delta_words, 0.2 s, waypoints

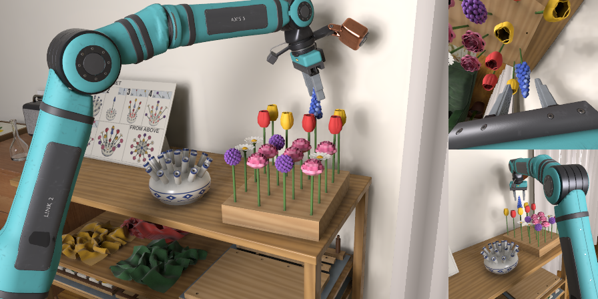R 234 291 1229, 29 96 5, -19 0 98, 48. Base. Camera 570, -2 34 94, 100 6 0

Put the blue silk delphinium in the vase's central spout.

R left 1 down 32 tipaway 0 B500500500
